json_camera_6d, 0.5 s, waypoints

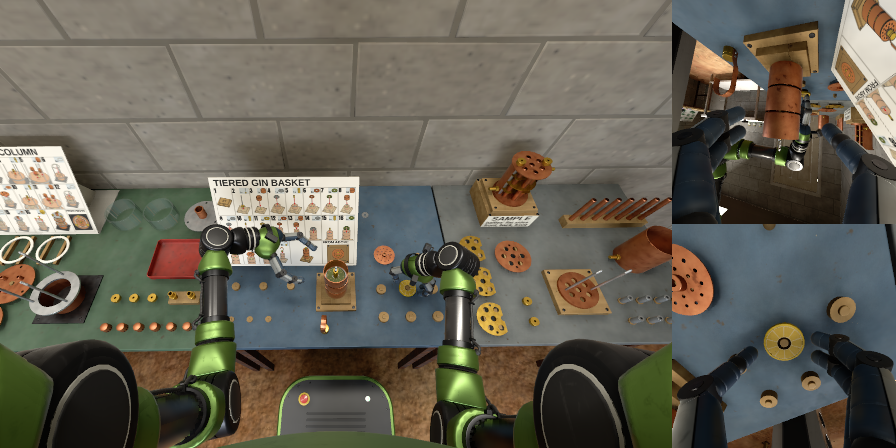R 219 181 909, 1 53 85, 91 34 -22, 58, tips 0 -38 146, 12 37 147, -12 37 147. L -85 106 831, 81 51 28, 33 -80 50, 85, tips 0 52 146, 12 -50 147, -12 -50 147. Base. Head 0 58. Camera 912, 0 -53 -85
{"right": {"position": [0.219, 0.181, 0.909], "rotation": [0.410, -0.774, 0.483, 0.912, 0.342, -0.225], "gripper": 0.058, "thumb": [0.000, -0.038, 0.146], "index": [0.012, 0.037, 0.147], "middle": [-0.012, 0.037, 0.147]}, "left": {"position": [-0.085, 0.106, 0.831], "rotation": [-0.479, 0.317, 0.819, 0.332, -0.798, 0.503], "gripper": 0.085, "thumb": [0.000, 0.052, 0.146], "index": [0.012, -0.050, 0.147], "middle": [-0.012, -0.050, 0.147]}, "base": [0.000, 0.000, 0.000], "head": [-0.001, 1.013]}

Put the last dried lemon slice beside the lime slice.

{"right": {"position": [0.218, 0.192, 0.926], "rotation": [0.409, -0.774, 0.484, 0.912, 0.342, -0.225], "gripper": 0.055, "thumb": [0.000, -0.037, 0.146], "index": [0.012, 0.034, 0.147], "middle": [-0.012, 0.036, 0.147]}, "left": {"position": [-0.086, 0.106, 0.831], "rotation": [-0.478, 0.313, 0.821, 0.328, -0.803, 0.497], "gripper": 0.085, "thumb": [0.000, 0.052, 0.146], "index": [0.012, -0.050, 0.147], "middle": [-0.012, -0.051, 0.147]}, "base": [0.000, 0.000, 0.000], "head": [-0.001, 1.013]}
